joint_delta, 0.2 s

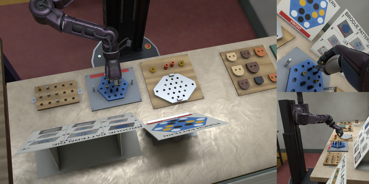R joints 74 66 -89 128 34 -71 78, 474 -215 906, 9 -1 -100, 99 -10 9, 0, tips 13 32 104, 21 45 105, 5 45 105, -8 34 48, -18 35 43. Torso joints 646. Base. Camera 964 -362 1908, -38 20 -90, 29 95 9

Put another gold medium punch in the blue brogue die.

R476456494480473511506500t501510497i498494498m500495498r500500500l500499501 B500500500
